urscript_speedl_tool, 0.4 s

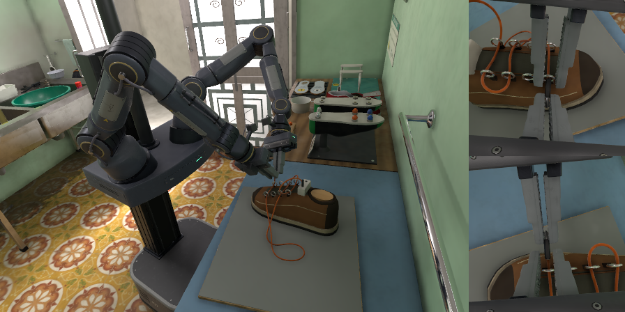R 62 558 757, 59 79 19, 74 -43 -51, 14. L 86 563 785, -16 63 -76, -74 43 52, 5. Base. Camera 672, -6 53 85, 99 11 0

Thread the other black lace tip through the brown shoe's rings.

speedl(in_tool([-0.001, 0.000, -0.001, 0.00, 0.00, 0.00]), a=5) # right
rq_move(255) # right
speedl(in_tool([0.000, 0.000, 0.000, 0.00, 0.00, 0.00]), a=5) # left
rq_move(255) # left
set_base([0.000, 0.000, 0.000])
